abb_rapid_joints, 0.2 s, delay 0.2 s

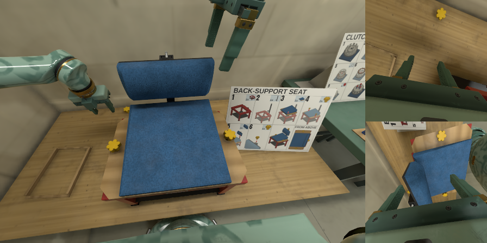R joints 130 33 -86 94 -102 123 -66, 464 -118 448, 1 15 -99, -100 -1 -1, 110. L joints 120 46 -121 96 -112 78 -147, 572 283 189, 20 5 -98, 10 -99 -3, 56. Torso joints 260. Base. Camera 175 -8 568, 62 -7 -78, -11 -99 0
T_ROB_R: MoveAbsJ [130.3,33.1,-85.9,94.2,-102.5,123.1,-66.4], vmax, fine, tool0;
T_ROB_R: g_MoveTo 110.0;
T_ROB_L: MoveAbsJ [119.5,45.6,-121.0,96.2,-111.7,78.1,-147.4], vmax, fine, tool0;
T_ROB_L: g_MoveTo 56.4;
Set_torso [260.2];
Set_base [0.0,0.0,0.0];

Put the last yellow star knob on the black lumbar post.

T_ROB_R: MoveAbsJ [137.2,47.0,-91.2,105.0,-104.7,130.4,-74.7], vmax, fine, tool0;
T_ROB_L: MoveAbsJ [107.7,36.1,-118.4,77.3,-115.0,66.3,-143.6], vmax, fine, tool0;
Set_base [-0.2,0.0,0.0];
